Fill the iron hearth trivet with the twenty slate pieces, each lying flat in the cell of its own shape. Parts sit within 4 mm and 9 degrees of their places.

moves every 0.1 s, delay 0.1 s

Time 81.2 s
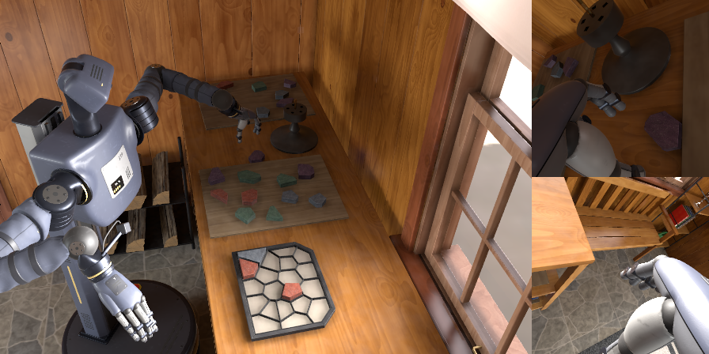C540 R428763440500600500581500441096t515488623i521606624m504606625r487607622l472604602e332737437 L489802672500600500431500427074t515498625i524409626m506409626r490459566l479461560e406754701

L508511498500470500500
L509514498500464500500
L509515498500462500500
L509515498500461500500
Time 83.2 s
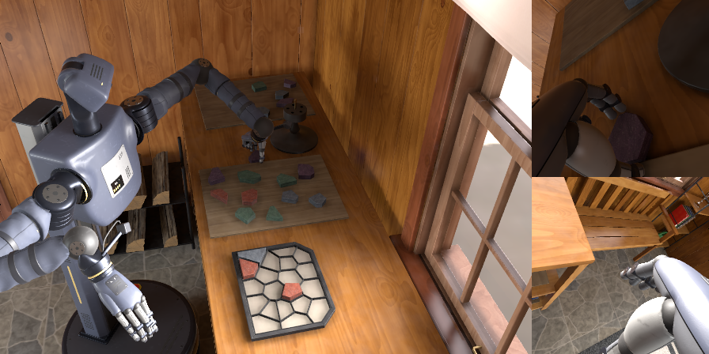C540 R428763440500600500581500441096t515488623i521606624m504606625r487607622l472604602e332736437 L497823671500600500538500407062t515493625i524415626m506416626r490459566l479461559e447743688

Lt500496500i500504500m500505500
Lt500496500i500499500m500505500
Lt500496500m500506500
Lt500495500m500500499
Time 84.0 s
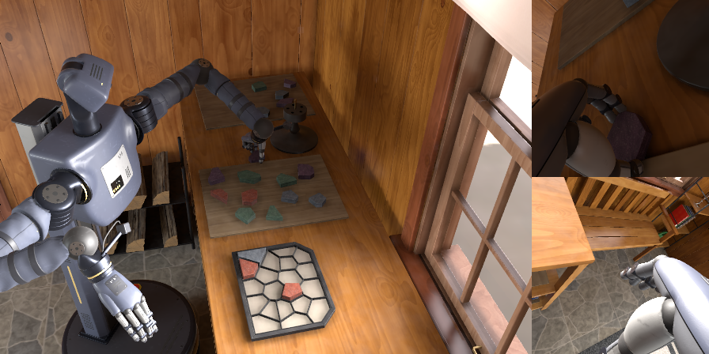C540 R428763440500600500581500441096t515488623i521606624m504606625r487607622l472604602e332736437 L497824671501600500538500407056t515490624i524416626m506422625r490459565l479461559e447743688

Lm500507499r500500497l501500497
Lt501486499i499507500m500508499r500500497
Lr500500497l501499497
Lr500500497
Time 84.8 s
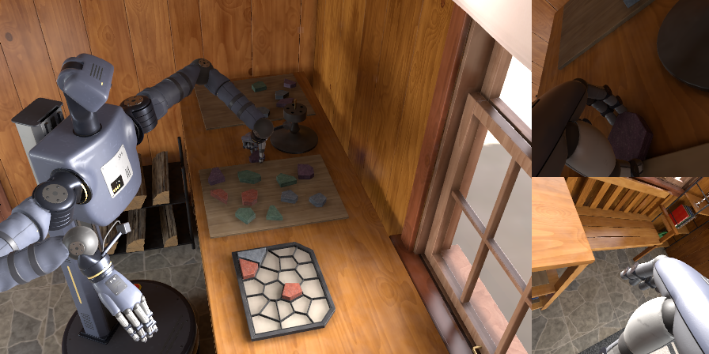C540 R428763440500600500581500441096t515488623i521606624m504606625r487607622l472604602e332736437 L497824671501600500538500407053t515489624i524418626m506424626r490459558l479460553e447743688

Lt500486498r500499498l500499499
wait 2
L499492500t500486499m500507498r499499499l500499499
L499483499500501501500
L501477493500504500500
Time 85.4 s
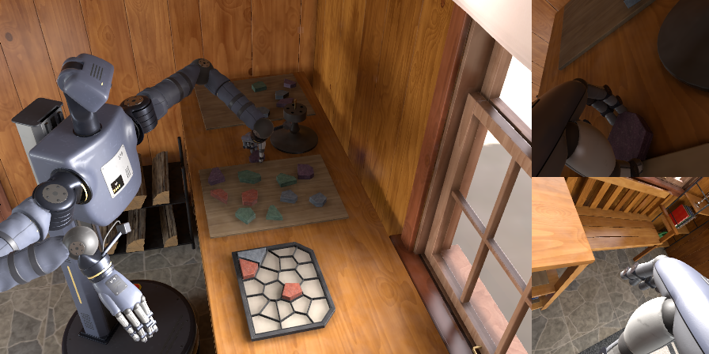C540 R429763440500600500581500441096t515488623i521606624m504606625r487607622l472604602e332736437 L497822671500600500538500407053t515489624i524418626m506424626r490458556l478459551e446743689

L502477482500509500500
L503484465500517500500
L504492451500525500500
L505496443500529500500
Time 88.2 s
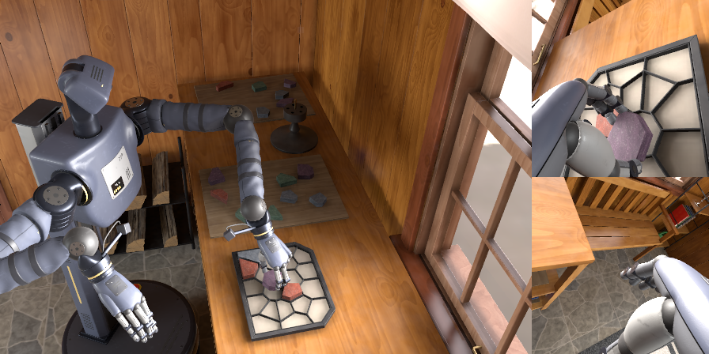C540 R428763440500600500581500441096t515488623i521606624m504606625r487607622l472604602e332737437 L509813507500600500439500580053t514489624i524418626m506424625r490457556l478458551e483739602

hold
hold
hold
hold
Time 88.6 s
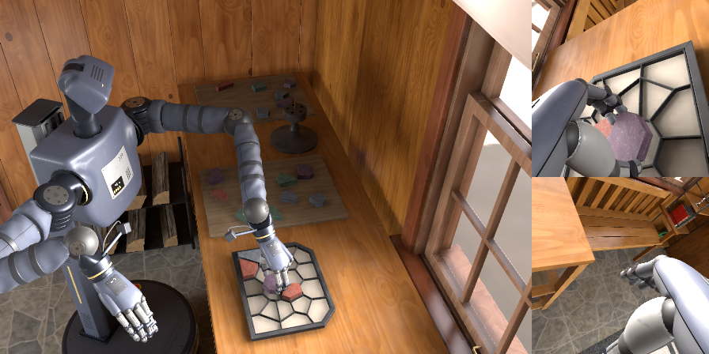C540 R428763440500600500581500441096t515488623i521606624m504606625r487607622l472604602e332737437 L510813506500600499441500581053t514489624i524418626m506424625r490457556l478458551e483739602

hold
L500500501
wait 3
L500503500501499499500t502485499
L500507500501498499500
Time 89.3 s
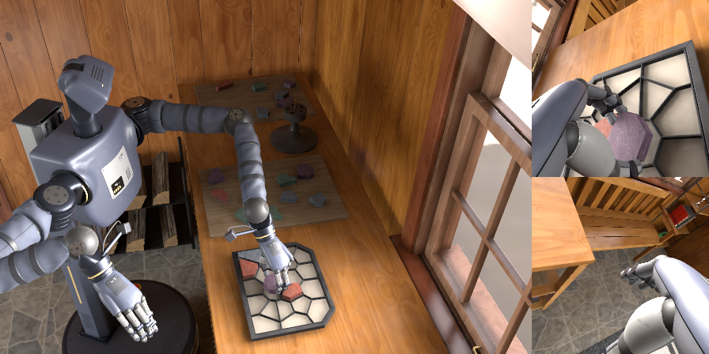C540 R428763440500600500581500441096t515488623i521606624m504606625r487607622l472604602e332737437 L510814507500600499441500581053t514489624i524418626m506424625r490457556l478458551e483739602

L500508500
L501507501
L500504501
L500501500500500499500
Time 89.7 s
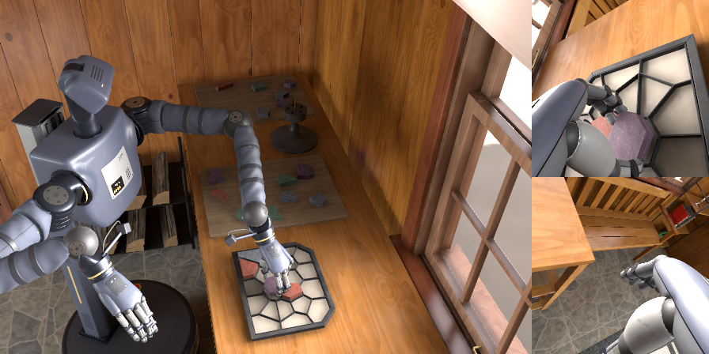C540 R428763440500600500581500441096t515488623i521606624m504606625r487607622l472604602e332737437 L510817507501600500440500580053t515489625i524418626m506424625r490457556l478458551e483741601

hold
L499499500
hold
L500500501t500489499i500504499m500506498
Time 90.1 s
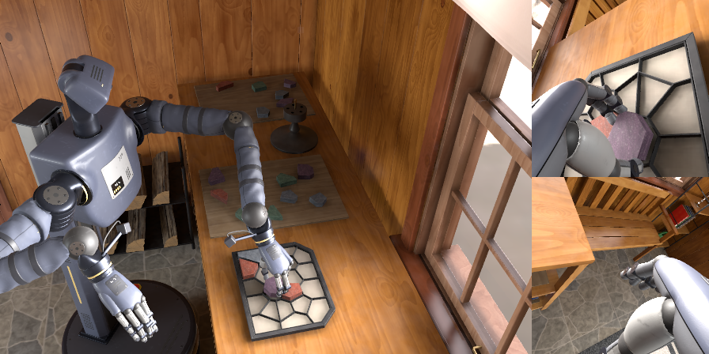C540 R428763440500600500581500441096t515488623i521606624m504606625r487607622l472604602e332737437 L510817506501600500440501580053t515489625i524418626m506424625r490457556l478458551e483741601

Lt500496500i500501500m500502500
Lt500501500i500499500m500499500
Lt500502500i500498500m500498500
L500499500t500503500i500497500m500497500
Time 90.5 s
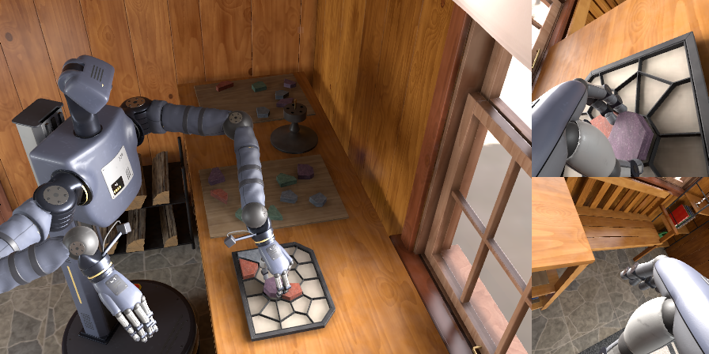C540 R428763440500600500581500441096t515488623i521606624m504606625r487607622l472604602e332737437 L510817507502600500440501580056t515490625i524416625m506423626r490457556l478458551e483741601

L500498500t500506500i500494500m500492500r500501501l500501501
L500496500m500489500r501503503l500500503
L500494500i500498500r500502506l500501503
L500491502l501503504
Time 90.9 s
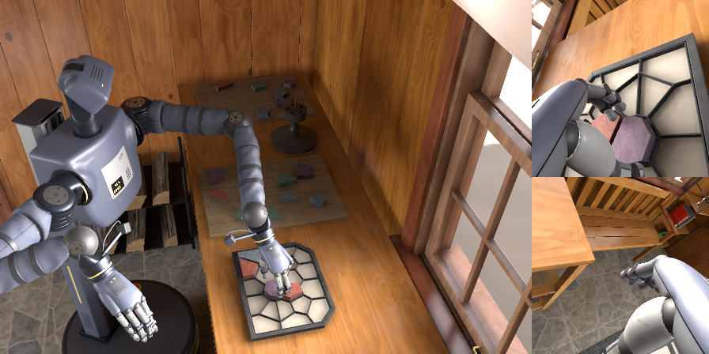C540 R428763440500600500581500441096t515488623i521606624m504606625r487607622l472604602e332737437 L510816506502600500440501580068t515495625i524411625m506413626r490460558l478459553e483740601

L499489508500499500500r500500503l501502504e501489508
L499488518500497501500r500500502l500500503e502485515
L499491534500496500500r500500502l500499503
L499496550500494500500r500500502l501500502
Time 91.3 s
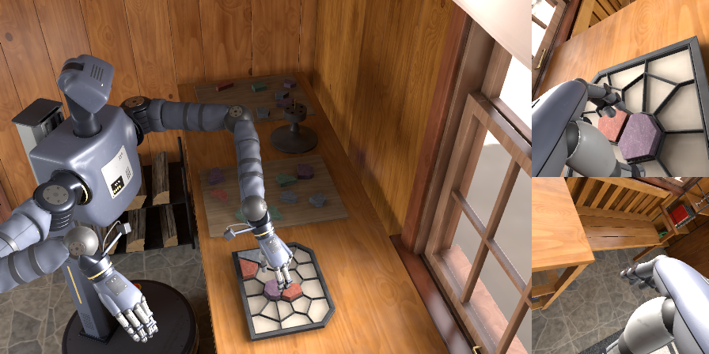C540 R428763440500600500581500441096t515488623i521606624m504606625r487607622l472604602e332737437 L510811512501600500437501578070t515496625i524411625m506411626r490460563l478461557e484735609

L498497559500493501500r500500502l501500501
L498498562500492501500r500500502l501500501e497492555
L498498562501492500500e493493554
L497499562501493500500e489497555
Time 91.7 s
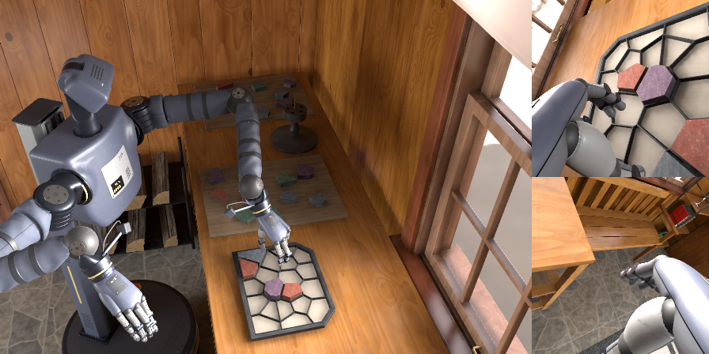C540 R429763440500600500581500441096t515488623i521606624m504606625r487607622l472604602e332736437 L509810534501600500430501572070t515496625i524411625m506411626r490460565l479461559e484733627

L497499563501493501500e484497557
L498499563500492501500e480500555
L499499563500492500500e475502555
L498500563501492500500e471503552
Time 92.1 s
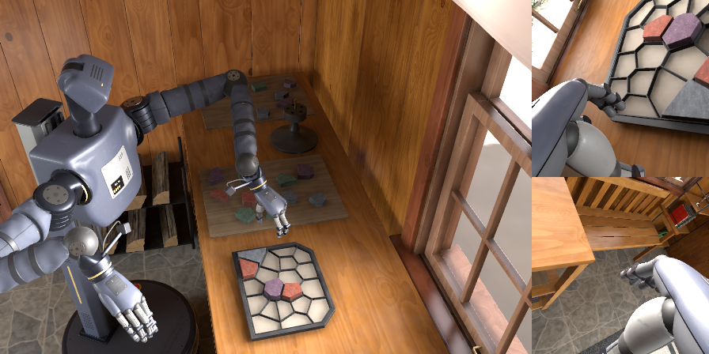C540 R428763440500600500581500441096t515488623i521606624m504606625r487607622l472604602e332736437 L508810565501600500422501562070t515496625i524411625m506411626r490460566l479461560e475733658

L497500562501492501500e466505552
L498499562500493501500
L498499562500493501500e455516549
L498500563501492500500
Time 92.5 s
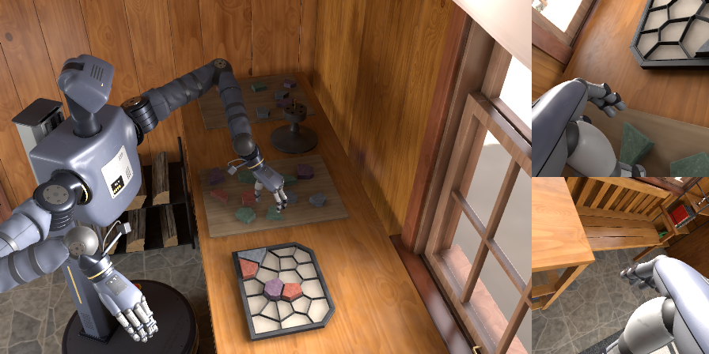C540 R428763440500600500581500441096t515488623i521606624m504606625r487607622l472604602e332737437 L508809592501600500415501553070t515496625i524411625m506411626r490460566l479461560e457737680

L498500563501492500500
L498500562500492500500
L498500562500492500500
L498500563501492501500
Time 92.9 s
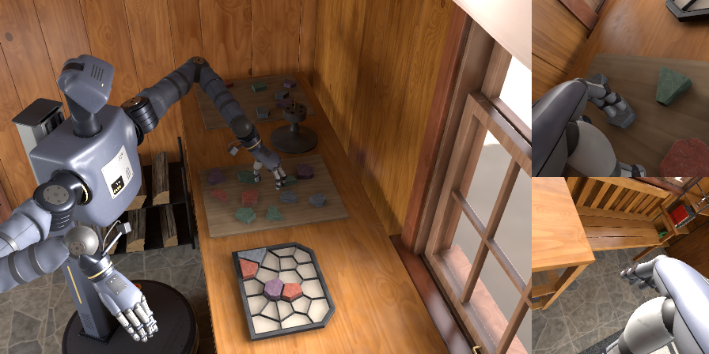C540 R428763440500600500581500441096t515488623i521606624m504606625r487607622l472604602e332737437 L507809620501600500409501542070t515496625i524411625m506411626r490460566l479461560e435745695

L498500563501492501500
L498501562500493500500
L498501562500493500500e459515507
L496501562500492500500e463513504
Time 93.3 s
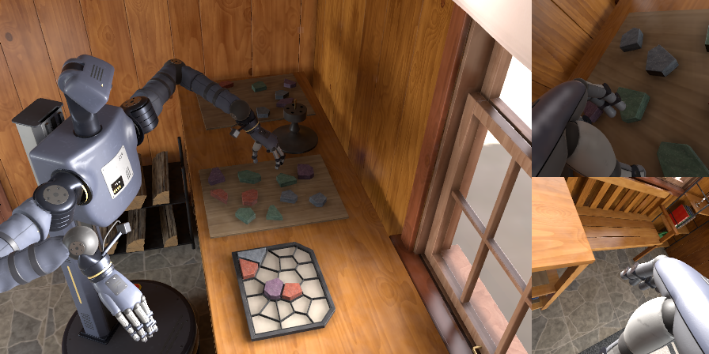C540 R428763440500600500581500441096t515488623i521606624m504606625r487607622l472604602e332737437 L506810647500600500405500531070t515496625i524411625m506411626r490460566l479461560e415751700

L487501558500492500500e461511502
L476501555501492500500e455511500
L470501554501492500500e454511497
L470501554500492500500e457509495
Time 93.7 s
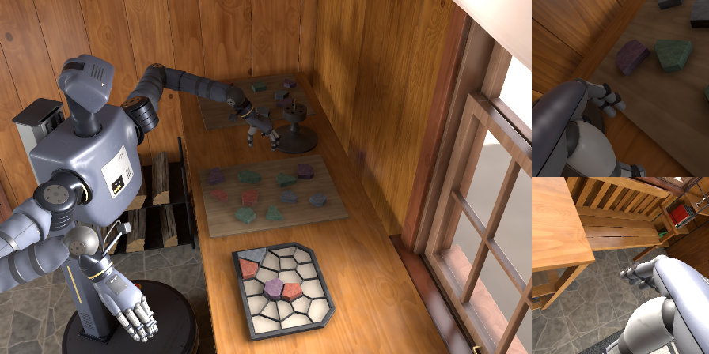C540 R428763440500600500581500441096t515488623i521606624m504606625r487607622l472604602e332737437 L499810673501600500402500519070t515496625i524411625m506411626r490460566l479461560e396756700

L475501556500492501500e468508494
L482501559500493501500e479506495
L491502561500493500500e492502498
L498503562501492500500e502503500
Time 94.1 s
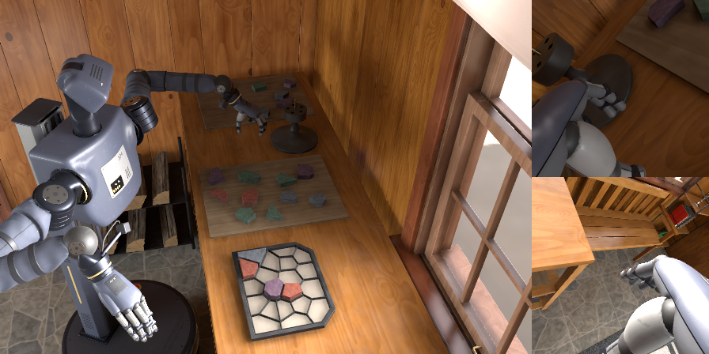C540 R428763440500600500581500441096t515488623i521606624m504606625r487607622l472604602e332736437 L489810698500600500400500508070t515496625i524411625m506411626r490460566l479461560e386759698

L507502561501492500500e516501503
L513502560500492500500e525500504
L519502559500492500500e536498505
L524503556501492500500e543495504
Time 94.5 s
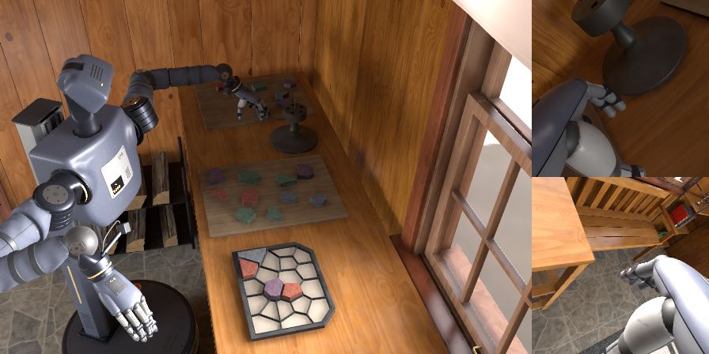C540 R428763440500600500581500441096t515488623i521606624m504606625r487607622l472604602e332736437 L492812724500600499400500496070t515496625i524411625m506411626r490460566l479461560e396759700

L524503547501493500500e544494502
L521503538501495500500
L515502526501496500500
L509500516
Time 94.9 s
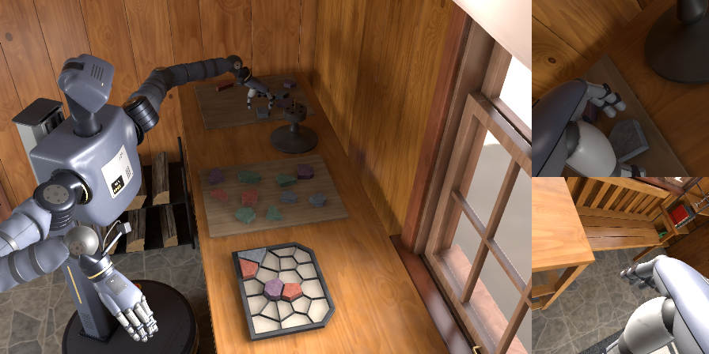C540 R428763440500600500581500441096t515488623i521606624m504606625r487607622l472604602e332736437 L502813744500600499401500487070t515496625i524411625m506411626r490460566l479461560e413756700

L504500507501499500500
L501500502
hold
hold
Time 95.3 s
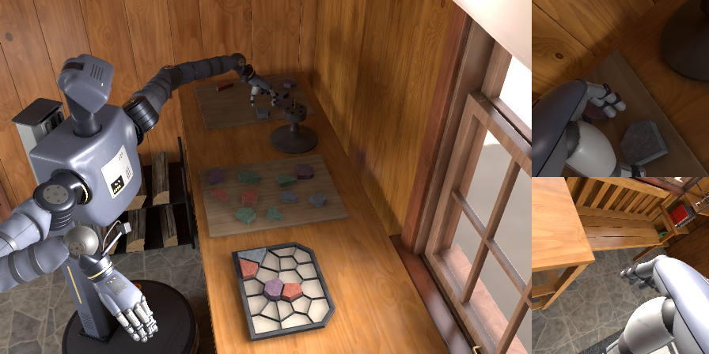C540 R428763440500600500581500441096t515488623i521606624m504606625r487607622l472604602e332736437 L503813747500600500401500486070t515496625i524411625m506411626r490460566l479461560e416755699

hold
hold
hold
L500500499
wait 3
L499506500t500496500i500505500m501505500
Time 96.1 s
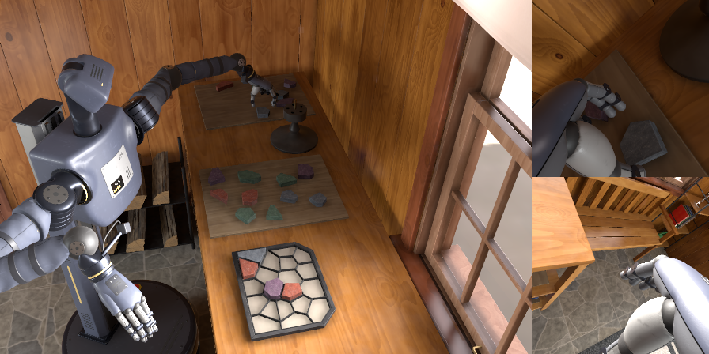C540 R428763440500600500581500441096t515488623i521606624m504606625r487607622l472604602e332736437 L503813746500600500401500486070t515496625i524411625m506411626r490460566l479461560e416756699

L499513500
L500516501t500496500i500505500m500505500
L500516500t500496500i500505500m500505500
L500512500t500496500i500505500m500505500
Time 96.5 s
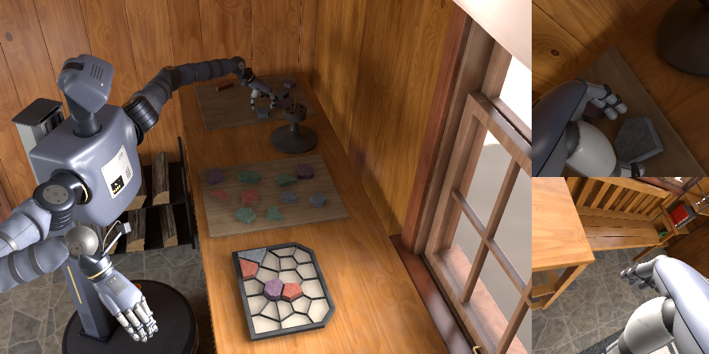C540 R428763440500600500581500441096t515488623i521606624m504606625r487607622l472604602e332736437 L503818747500600500401500486061t515492625i524417625m506416626r490460566l479461560e417757699

L500508500t500496500i500505500m500505500
L500504500t500496500i500505500m500505500
Lt500496500i500505500m500506500
Lt500501500i499500500m500506500
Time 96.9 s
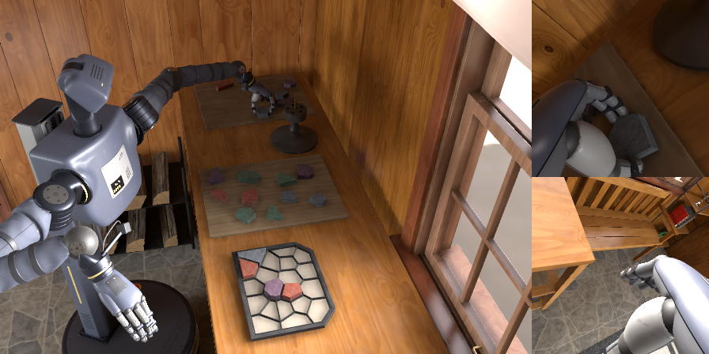C540 R428763440500600500581500441096t515488623i521606624m504606625r487607622l472604602e332736437 L503822747500600500401500486051t515488625i524422626m506423626r490460566l479461560e417757699

Lm500506500
Lt500495499i499503499m500501499
Lt500488499i500506499m500502498r500499498l500500498
L500498500t500484498i500507499m500504498r500500497
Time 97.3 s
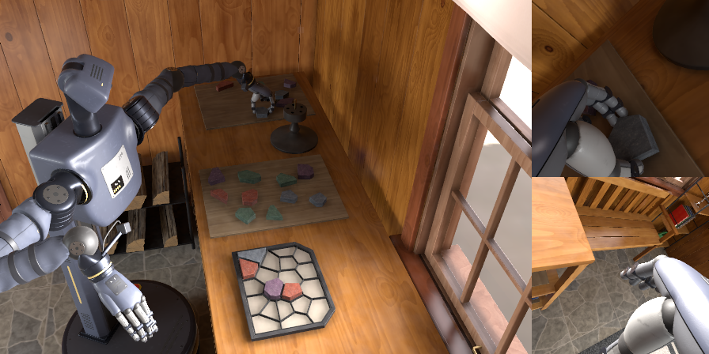C540 R428763440500600500581500441096t515488623i521606624m504606625r487607622l472604602e332736437 L503822747500600500401500485049t515489624i523423625m506426626r490460566l479461560e417757699

L500490500r500500497l501500497
L500482498t501486499i499508499m500506499r500500497
L497478491r500500497l501500498
L493478483r500500497l500500498
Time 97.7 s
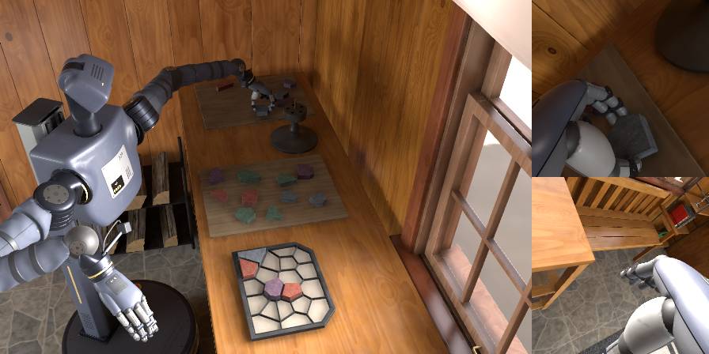C540 R429763440500600500581500441096t515488623i521606624m504606625r487607622l472604602e332736437 L503817746500600500401500485047t515487624i524423625m506426625r490460562l479461556e414756700

L484485469500499500500
L477492456t502486498r500499497l500500498e450504500
L475495446500499500500e452503498
L478497440r500499498l500499498e459500496
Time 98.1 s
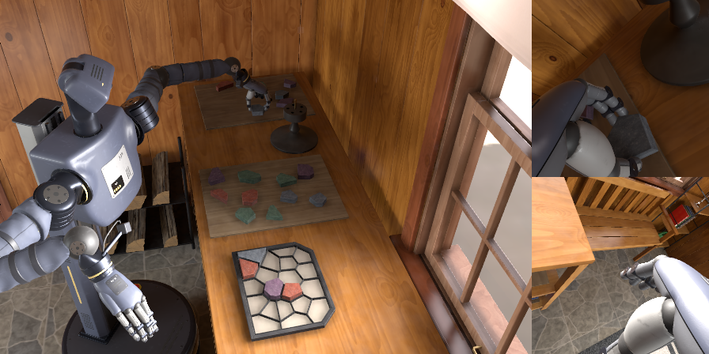C540 R428763440500600500581500441096t515488623i521606624m504606625r487607622l472604602e332737437 L495811731500600500401500484047t515487624i524423625m506426625r490459558l479460554e395757700

L483498437e467499495
L489499435499500500500e478499496
L498499434499499500500r499499499l500499499e493497499
L506499435e506498502
